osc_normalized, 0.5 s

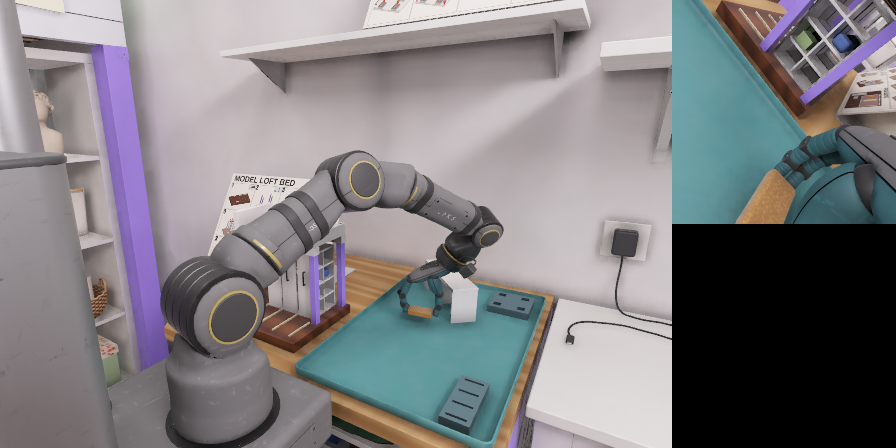R 510 -98 39, 0 0 -100, -15 99 0, 50, tips 13 9 104, 19 71 106, 5 71 106. Base. Camera -244 -393 438, 80 54 -26, 56 -83 -2

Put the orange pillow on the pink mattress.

[-0.010, 0.040, 0.297, 0.000, 0.001, -0.148, 0.14, 0.000, 0.000, 0.000, 0.000, 0.000, 0.000, 0.000, 0.000, 0.000, 0.000, 0.000, 0.000]
